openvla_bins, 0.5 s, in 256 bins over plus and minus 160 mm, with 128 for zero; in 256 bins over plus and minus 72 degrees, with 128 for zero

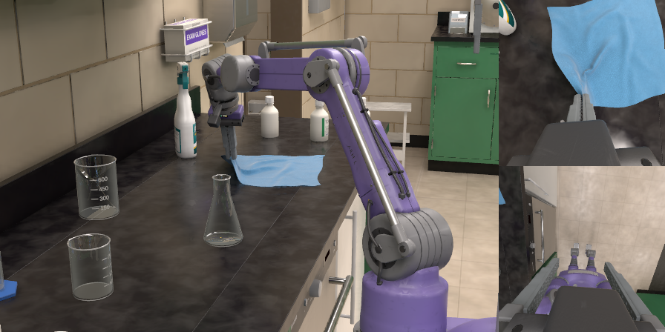R 511 -241 1501, 2 96 29, 96 7 -28, 80. L -46 -30 1864, 9 80 59, 98 5 -22, 2. Camera 578, -2 -96 -29

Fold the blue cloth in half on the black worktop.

128 128 128 128 128 128 255 181 88 107 133 123 142 4
